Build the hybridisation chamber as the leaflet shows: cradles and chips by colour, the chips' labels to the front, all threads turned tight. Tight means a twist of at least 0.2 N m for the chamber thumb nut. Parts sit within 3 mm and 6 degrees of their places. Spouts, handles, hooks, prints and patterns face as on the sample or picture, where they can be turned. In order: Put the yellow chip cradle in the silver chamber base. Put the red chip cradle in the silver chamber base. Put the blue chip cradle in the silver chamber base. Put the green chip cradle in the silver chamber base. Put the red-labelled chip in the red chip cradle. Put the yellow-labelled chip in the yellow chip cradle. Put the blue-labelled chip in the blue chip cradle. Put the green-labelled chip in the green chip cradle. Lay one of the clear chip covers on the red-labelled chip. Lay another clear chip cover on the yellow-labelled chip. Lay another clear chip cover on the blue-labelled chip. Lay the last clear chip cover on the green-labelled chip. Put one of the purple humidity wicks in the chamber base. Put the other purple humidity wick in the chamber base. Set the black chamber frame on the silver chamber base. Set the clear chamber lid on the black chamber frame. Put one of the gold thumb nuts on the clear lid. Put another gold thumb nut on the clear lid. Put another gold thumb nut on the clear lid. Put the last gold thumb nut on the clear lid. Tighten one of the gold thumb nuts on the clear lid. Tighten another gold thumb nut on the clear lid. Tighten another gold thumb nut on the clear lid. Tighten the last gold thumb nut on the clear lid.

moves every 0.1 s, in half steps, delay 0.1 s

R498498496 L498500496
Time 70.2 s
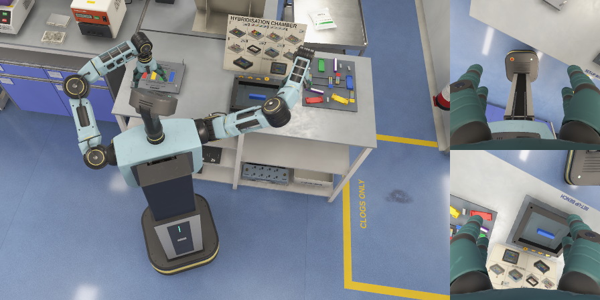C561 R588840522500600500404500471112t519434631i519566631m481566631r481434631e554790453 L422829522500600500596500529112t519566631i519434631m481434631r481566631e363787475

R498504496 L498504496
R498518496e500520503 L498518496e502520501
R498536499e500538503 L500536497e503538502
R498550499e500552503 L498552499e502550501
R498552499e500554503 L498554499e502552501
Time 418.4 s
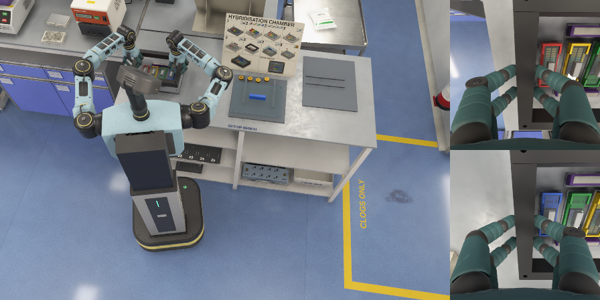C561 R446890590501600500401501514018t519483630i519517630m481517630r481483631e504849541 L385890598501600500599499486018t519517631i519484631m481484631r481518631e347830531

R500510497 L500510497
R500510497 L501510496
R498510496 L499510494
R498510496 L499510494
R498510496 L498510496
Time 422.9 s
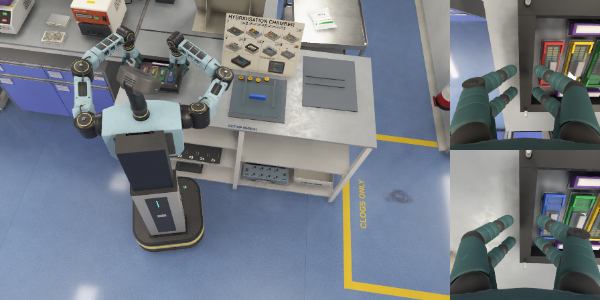C561 R447889589501600501400501508030t519477631i519523631m481523631r481477631e504850540 L384888597501600501599499486021t519519631i519481630m481481630r481519630e345830531

R606458463500458500500e588468457 L419446408t500494498i500510497m500510497r500491497
R620478455498452499500i500501500e598474441 L409462395t500502501i500497502m500497502r500503502
R626492453498448499500 L406472393497500500500i500497501
R629498452498446499500 L404478392
R628500454497444500500 L404480392
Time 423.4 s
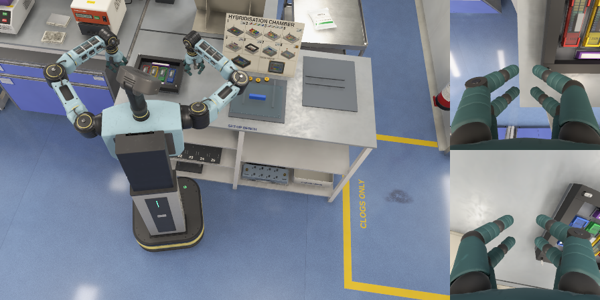C561 R470882582500600501403501476030t519477631i519523631m481523631r481477631e522844531 L367878578501600502599499486019t519518631i519483631m481483631r481517631e321823518

R629500452498442499500 L404480392
R629500452498440499500 L404480392m500499500
R629500452498440499500 L404480392
R628500454498440499500 L404480392
R626498453498440499500 L404480392496500502500
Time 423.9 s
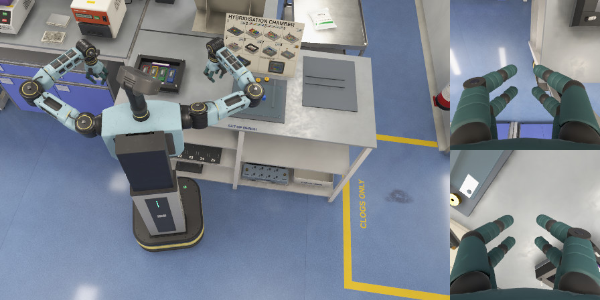C561 R498882572499600501422500437030t519477631i519523631m481523631r481477631e539840511 L347873556501600502599499486021t519519631i519481631m481481631r481518631e302824496

R626498453500440497500 L404480392
R626498453500442497500 L406482393
R628500454500444497500 L411486399
R627500456498446499500 L419490408
R627500456498450499500 L438500430
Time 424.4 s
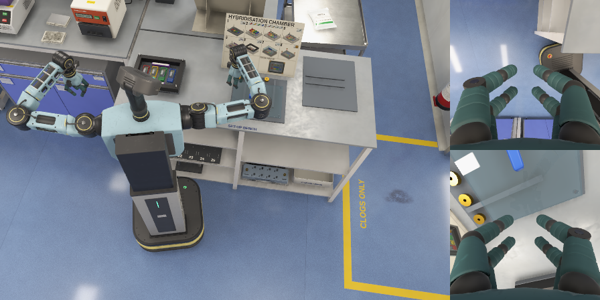C561 R528882562499600500459500409030t519477631i519523631m481523631r481477631e547833488 L325869532501600501599500486021t519519631i519481631m481481631r481518631e293833465

R624504456500454500500 L458510453
R614514459501462498500 L477512475
R598526464501468498500
R565534474500480497500
R535534487
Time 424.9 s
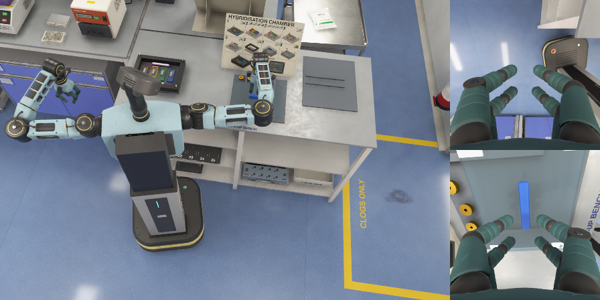C561 R549885555499600500484500401030t519477631i519523631m481523631r481477631e547829479 L320871526500600500599500486021t519519631i519481631m481481631r481518631e293836457

R512524494
hold
R500504497
hold
hold
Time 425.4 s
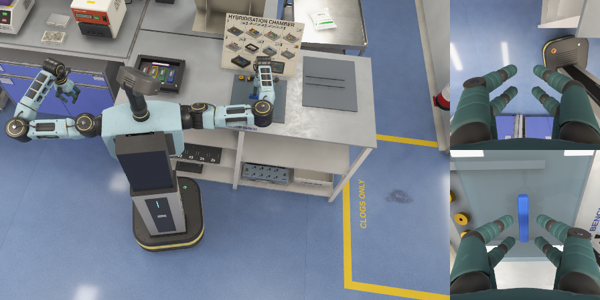C561 R552889554500600500486500401030t519477631i519523631m481523631r481477631e547829478 L320871526500600500599500486021t519519631i519481631m481481631r481518631e293836457

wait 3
L500502500
hold
hold
L500500497
hold
R501498498
hold
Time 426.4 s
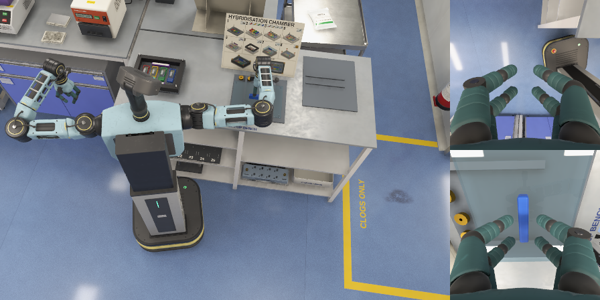C561 R552889554500600500486500401030t519477631i519523631m481523631r481477631e547829478 L320871526500600500599500486021t519519631i519481631m481481631r481518631e293836457

R500504500
R499514502
R499526502
R499536502
R498538499
R500536497
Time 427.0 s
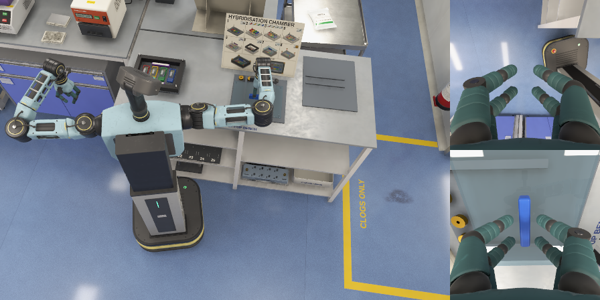C561 R552893554500600500486500401030t519477631i519523631m481523631r481477631e547829479 L320871526500600500599500486021t519519631i519481631m481481631r481518631e293836457

R500524497
R500512497
hold
hold
Rt500511500i500488500m500489500r500512500
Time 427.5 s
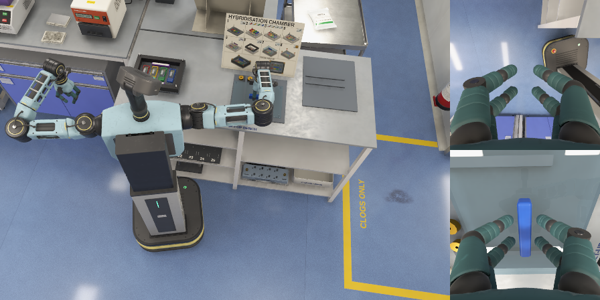C561 R552898554500600500486500401030t519477631i519523631m481523631r481477631e547830479 L320871526500600500599500486021t519519631i519481631m481481631r481518631e293836457

hold
Rt500506500i500494500m500495500r500506500
Rt500505498i500491497m500491497r500510496
Rt500514493i500478488m500477488r500523488
Rt500523487i500466478m500465478r500534478
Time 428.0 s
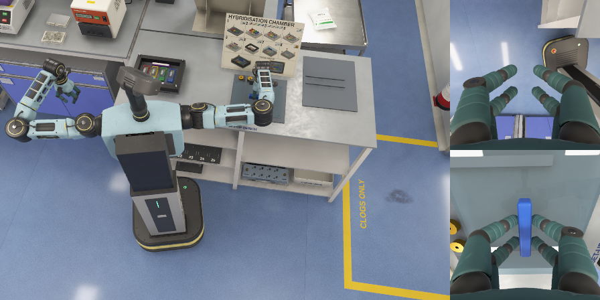C561 R552898554500600500486500401014t519485631i519515631m481515631r481485631e547830479 L320871526500600500599500486021t519519631i519481631m481481631r481518631e293836457

Ri500466478m500465478r500534478
Rt500522488
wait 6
R498486499e501508496
R498474499
R498454499
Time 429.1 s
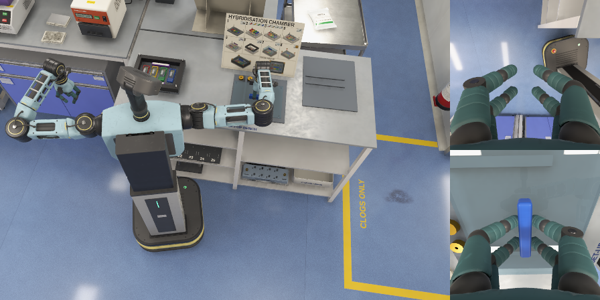C561 R552898554500600500486500401011t519486630i519514630m481514630r481487630e547830479 L320871526500600500599500486021t519519631i519481631m481481631r481518631e293836457

R497438498
R487416500
R474408505
R441424515
R409452524
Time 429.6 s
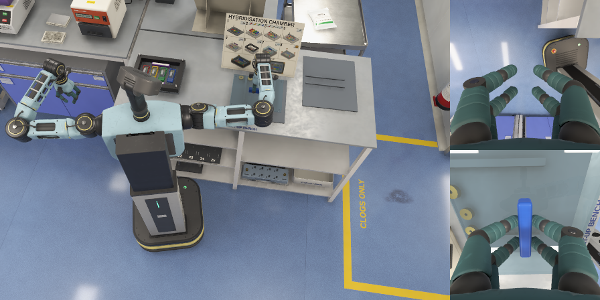C561 R550884555500600500486500401011t519486630i519514630m481514630r481487630e547830478 L320871526500600500599500486021t519519631i519481631m481481631r481518631e293836457

R386476531
R379488534
R376494534
R377496532
R377496532
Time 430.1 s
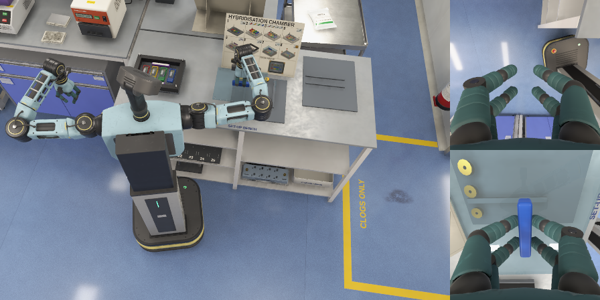C561 R526880562501600500486500401011t519486630i519514630m481514630r481487630e547833487 L320871526500600500599500486021t519519631i519481631m481481631r481518631e293836457

R377496532
R376496534
R376496534e467524590
R377496532e457524590
R377494532e449520590 Le500502503
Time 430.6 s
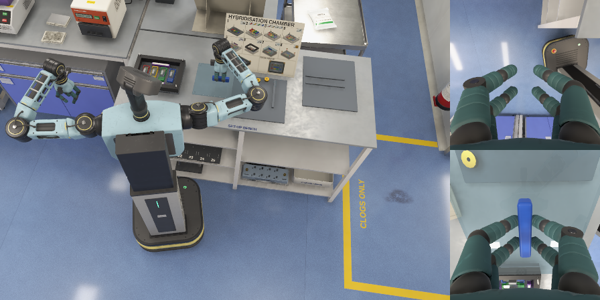C561 R500880570501600500486500401011t519486630i519514630m481514630r481487630e542839505 L320871526500600500599500486021t519519631i519481631m481481631r481518631e293836457

R377496532
R377496532
R379494534
R379494534
R377494532t500521489m500466477e415500576
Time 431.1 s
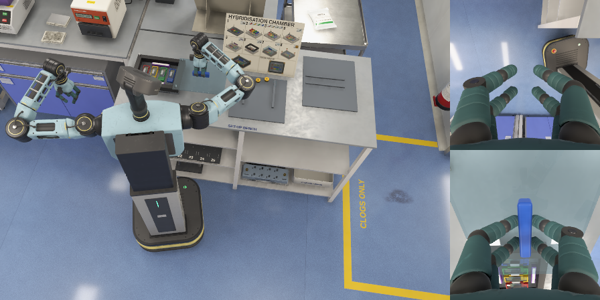C561 R474880577501600499486499401011t519486630i519514630m481514630r481487630e529843524 L320871526500600500599500486021t519519631i519481631m481481631r481518631e293837457

R379496531e412488569
R380496532e411484561
R380494532
R379494534
R379496534
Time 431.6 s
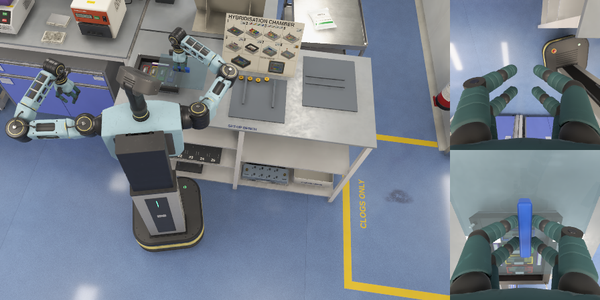C561 R448880585501600499486499401011t519486630i519514630m481514630r481487630e510842539 L320871526500600500599500486021t519519631i519481631m481481631r481518631e293837457

R382496533
R383496532
R395498528
R409504524
R437512517
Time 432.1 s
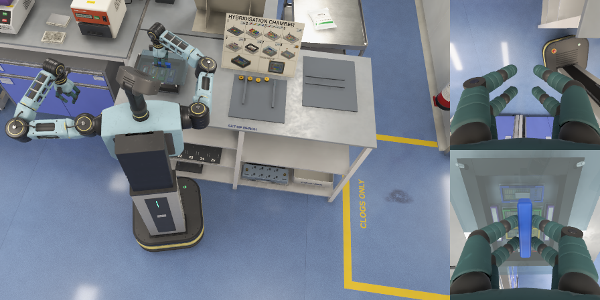C561 R422881592501600499486499401011t519486630i519514630m481514630r481487630e485840547 L320871526500600500599500486021t519519631i519481631m481481631r481518631e293837457

R464516511
R486512505
hold
hold
hold
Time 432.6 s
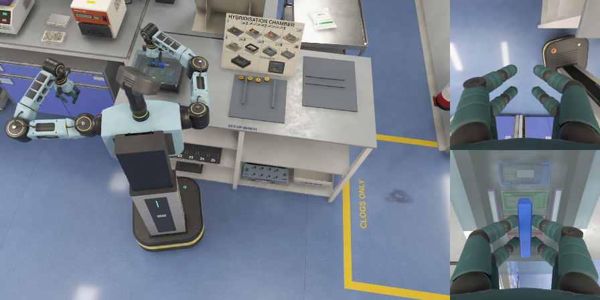C561 R416884594500600499486500401011t519486630i519514630m481514630r481487630e475840547 L320871526500600500599500486021t519519631i519481631m481481631r481518631e293837457

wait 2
R504496498
R507496498
hold
R505496496
hold
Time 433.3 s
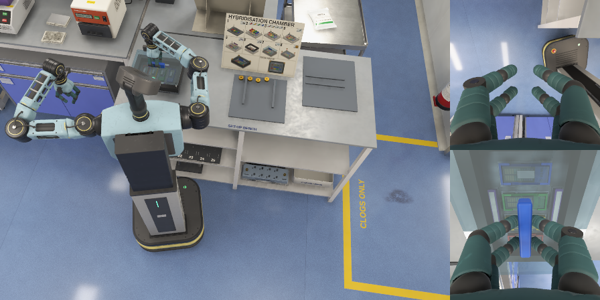C561 R416884594500600500486500401011t519486630i519514630m481514630r481487630e476840547 L320871526500600500599500486021t519519631i519481631m481481631r481518631e293837457

hold
R502498497499502502500
R502498497498502503500
hold
hold
R504496495
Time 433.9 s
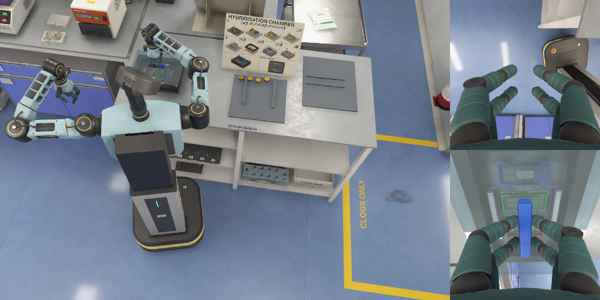C561 R416884594499600499486499401011t519486630i519514630m481514630r481487630e476840547 L320871526500600500599500486021t519519631i519481631m481481631r481518631e293837457

hold
hold
hold
R503496500
R503498500500498500500
R504502498
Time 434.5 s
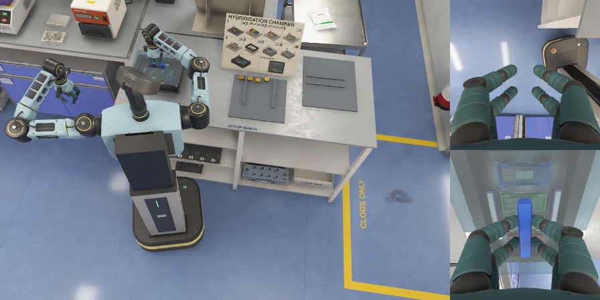C561 R416884594499600499486498401011t519486630i519514630m481514630r481487630e476840547 L320871526500600500599500486021t519519631i519481631m481481631r481518631e293837457

R502506497t500520490m500465477
R502508497
R502510497
R502510497
R502510497
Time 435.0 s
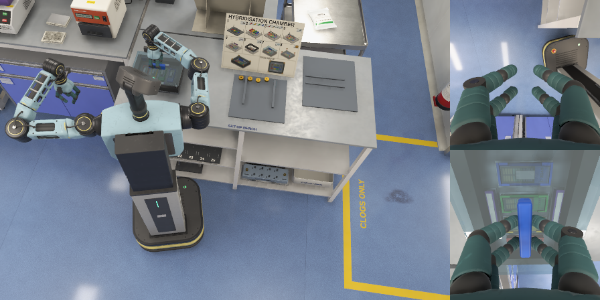C561 R416887594499600498486498401011t519486630i519514630m481514630r481487630e476841547 L320871526500600500599500486021t519519631i519481631m481481631r481518631e293837457

R502508497
R502508497
R502508497
R502508497
R502506497
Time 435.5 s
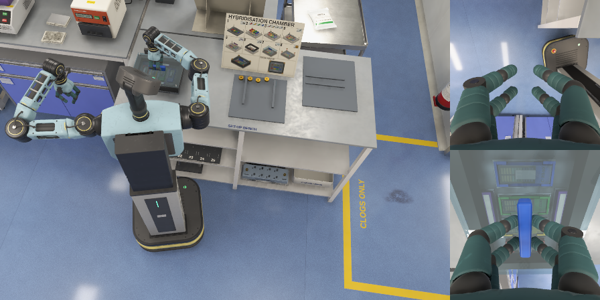C561 R416890594499600498486498401011t519486630i519514630m481514630r481486630e476843547 L320871526500600500599500486021t519519631i519481631m481481631r481518631e293837457

R502496497
hold
hold
hold
hold
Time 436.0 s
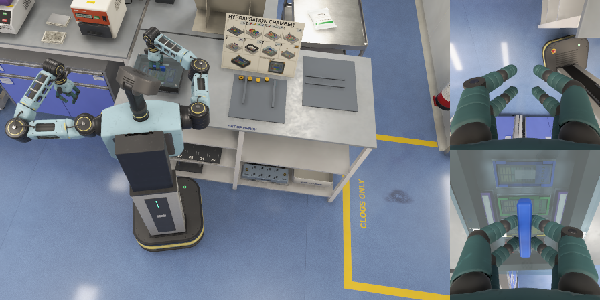C561 R416890594499600498486498401011t519486630i519513630m481514630r481486630e476843547 L320871526500600500599500486021t519519631i519481631m481481631r481518631e293837457

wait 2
R502496497503500500500
R502496497507500500500
R502500497
R502502497
R502504497503500500500
hold
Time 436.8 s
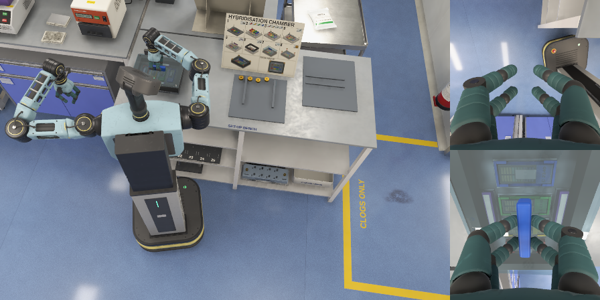C561 R416890594499600501486501401011t519486630i519513630m481513630r481486631e477843547 L320871526500600500599500486021t519519631i519481631m481481631r481518631e293837457

R501496498500500500500
hold
hold
hold
hold
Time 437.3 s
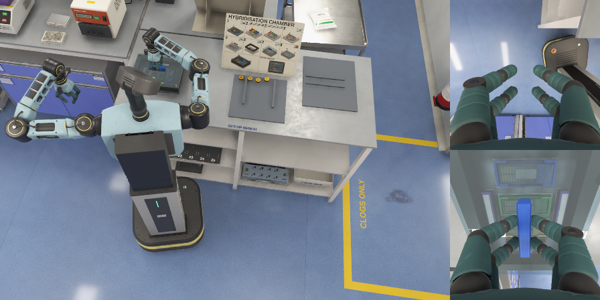C561 R416890594499600501486501401011t519486630i519513630m481513630r481486630e477843547 L320872526500600500599500486021t519519631i519481631m481481631r481518631e293837457

R504492495502500501500
hold
R504496498503500500500
R502498497503500500500
hold
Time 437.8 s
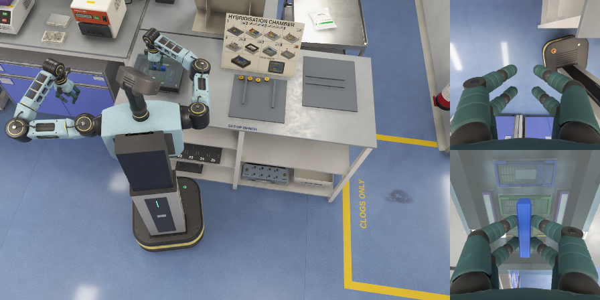C561 R416890594499600502486502401011t519486630i519513630m481513630r481486631e478843547 L320871526500600500599500486021t519519631i519481631m481481631r481518631e293837457

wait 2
Ri500468480m500467478r500535477
hold
R504496495
hold
R504496498
hold
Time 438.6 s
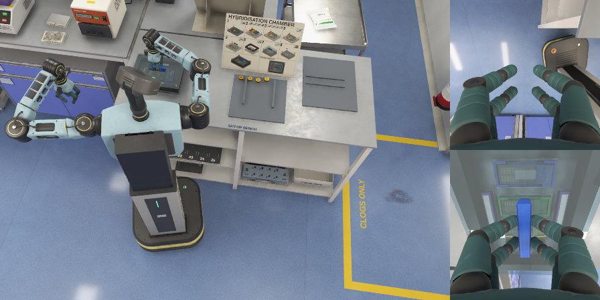C561 R416891594499600502486502401011t519486630i519513630m481513630r481486630e478843547 L320871526500600500599500486021t519519631i519481631m481481631r481518631e293837457

R501494498
hold
R502494497
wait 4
R502496497
R502498497
R502500497
hold
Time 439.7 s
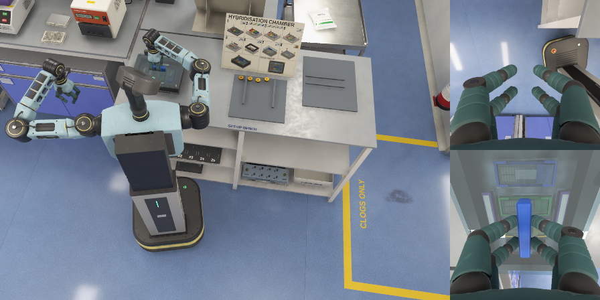C561 R416891594499600502486502401011t519486630i519513630m481513630r481486630e478843547 L320871526500600500599500486021t519519631i519481631m481481631r481518631e293837457

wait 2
R502500497t500514494i500478489m500476488r500525487
Rt500503499i500494498m500494498r500506498
R502498497t500498500i500502500m500502500r500498500
Rt500497500i500503500m500503500r500497500
hold
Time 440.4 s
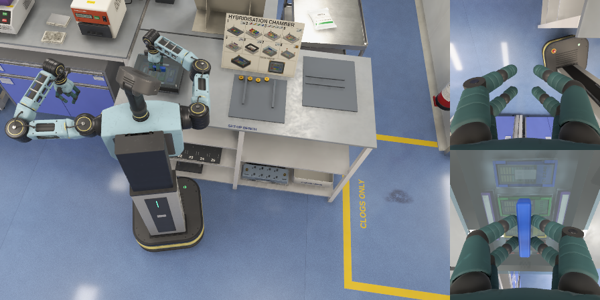C561 R416891594499600502486502401016t519483630i519515630m481515630r481484631e478843547 L320871526500600500599500486021t519519631i519481631m481481631r481518631e293837457

hold
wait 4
R504482498
R512466497t500498501i500502501m500502501
R540454497t500505499i500492498m500492498r500510497
R574454496t500501501i500501501m500501501r500500501
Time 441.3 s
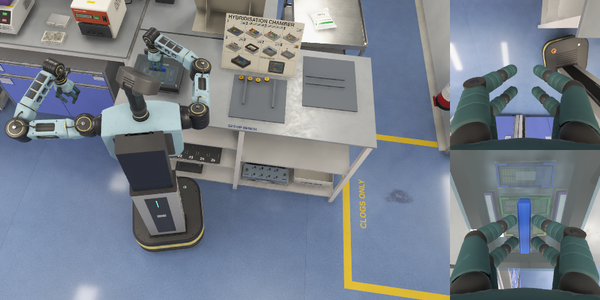C561 R417888594499600502486502401019t519481630i519517630m481517630r481482631e478843547 L320871526500600500599500486021t519519631i519481631m481481631r481518631e293837457

R606464496t500505498i500492497m500492497r500509497
R628480494t500498501i500504501m500504501r500496501
R638492494r500496501
R640496494i500505502m500505502
R640498494
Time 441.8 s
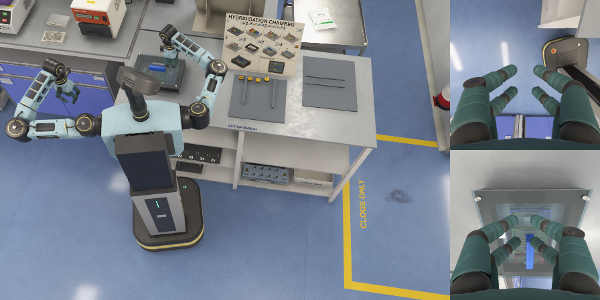C561 R440882593499600503486503401017t519483631i519516630m481516630r481484630e497841544 L320871526500600500599500486021t519519631i519481631m481481631r481518631e293837457

R642500495497500498500
R643500493
R643500493
R642500492
R640500494498500499500
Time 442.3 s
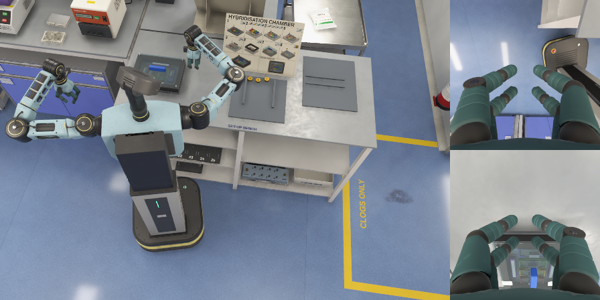C561 R473882592499600502486502401019t519482631i519517631m481518631r481483631e521842532 L320871526500600500599500486021t519519631i519481631m481481631r481518631e293837457

R640498494
R640498494498500499500
R638498494
R638500494498500499500
R638504494
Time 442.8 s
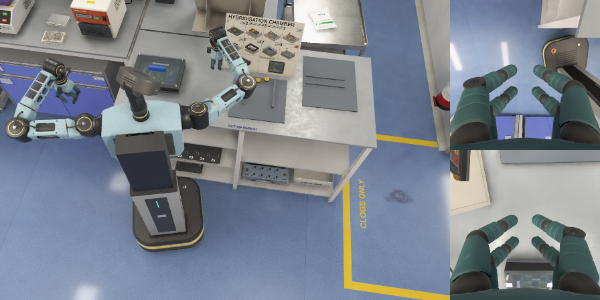C561 R500882592499600501486501401019t519482631i519517631m481518631r481483631e530841523 L320871526500600500599500486021t519519631i519481631m481481631r481518631e293837457

R635512495
R613532493
R586552495
R551558496500500497500
R525552497
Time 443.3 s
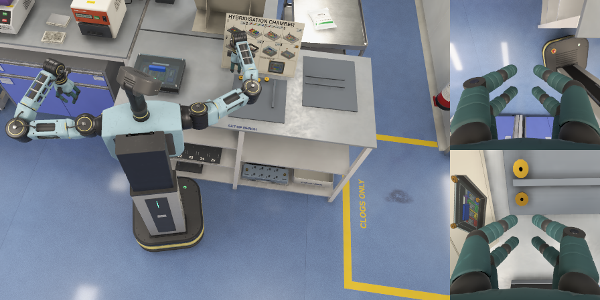C561 R525889591499600500486500401019t519482631i519517631m481518631r481483631e536841516 L320871526500600500599500486021t519519631i519481631m481481631r481518631e293837457

R507532498
hold
hold
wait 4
R497500498
hold
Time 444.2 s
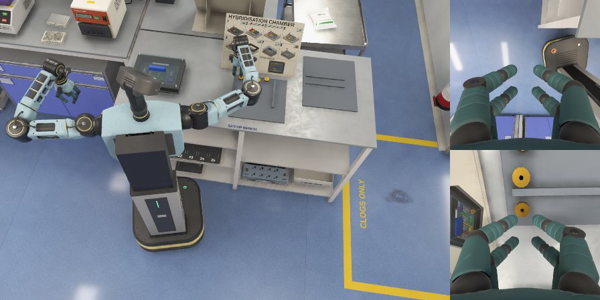C561 R526894591500600500486500401019t519482631i519517631m481518631r481483631e536842515 L320871526500600500599500486021t519519631i519481631m481481631r481518631e293837457

hold
hold
R502508501
R502518504
R502530504
